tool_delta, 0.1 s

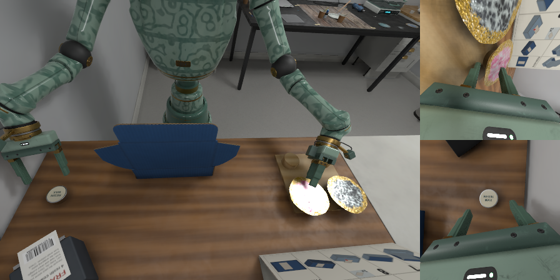R -427 522 251, 17 85 -49, -94 -1 -33, 84. L 380 544 272, -34 61 -72, -26 -79 -55, 42. Base. Camera 1395, 7 79 61, 100 -8 0

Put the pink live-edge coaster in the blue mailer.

R500500499 L500500513500500500500 B500500500
